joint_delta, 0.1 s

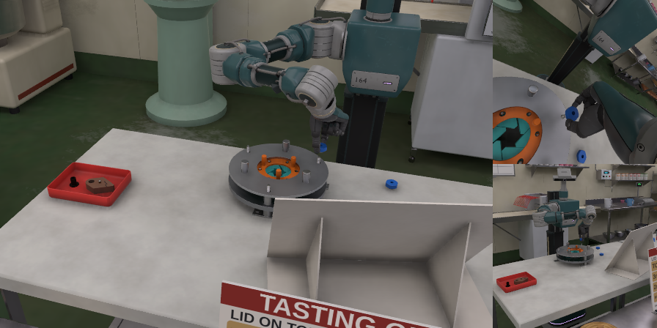R joints 89 37 -82 94 126 -107 -100, 430 -88 123, 0 0 -100, -97 25 0, 15, tips 15 26 124, 15 67 125, 6 45 63, -10 43 56, -22 41 51. Torso joints 629. Base. Camera 1509 13 718, -82 -22 -52, -27 96 2

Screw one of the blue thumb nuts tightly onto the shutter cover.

R498500499500497501500486t501508498i501492498m500500500r500500500l501499501 B500500500
